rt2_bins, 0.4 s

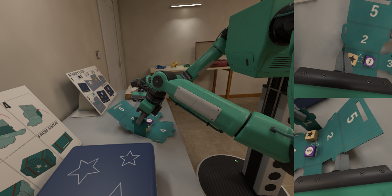R 683 98 40, 27 72 -64, 93 -36 0, 0. L 630 258 78, 51 -17 -84, -32 -95 0, 1. Base. Camera 530 742 357, 12 -93 -34, -99 -11 -6

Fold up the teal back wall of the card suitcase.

0 104 135 138 128 128 156 255 135 126 126 135 149 130 254 128 128 128
